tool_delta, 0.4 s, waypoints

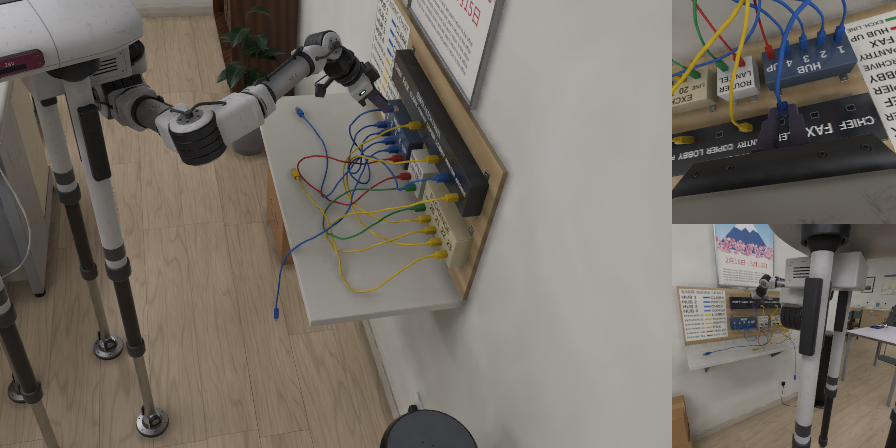R 187 923 1384, 68 71 17, -23 -1 97, 14. Base. Camera 1988, 6 69 72, 100 -8 0

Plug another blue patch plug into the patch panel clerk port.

R484483508500500500486 B500500500
